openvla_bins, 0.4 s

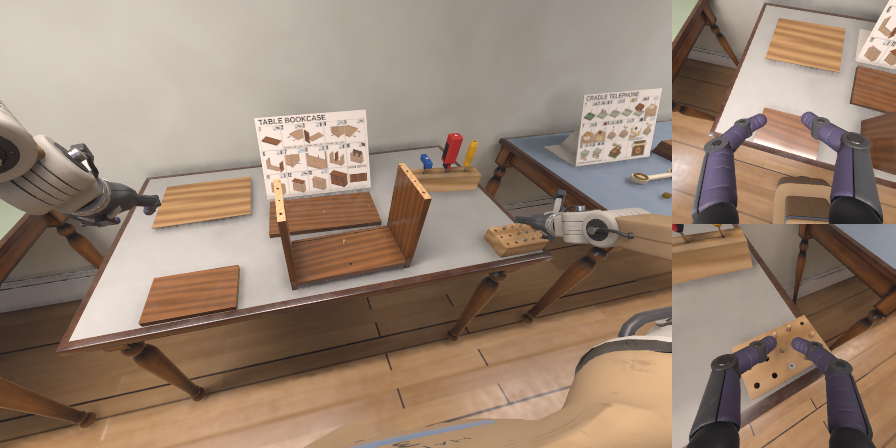R 579 -5 789, 24 -4 97, 95 21 -23, 17, tips 0 -17 147, 0 17 147. L -397 -17 512, -31 16 94, 88 -33 35, 40, tips 0 29 146, 0 -28 146. Base. Head -24 44. Camera 660, 0 -72 -70

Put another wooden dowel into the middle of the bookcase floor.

130 136 144 129 126 127 35 128 128 128 128 128 128 128 128 128 128 128 128 82 128 128 128 128 128 128 128 128 128 128 128
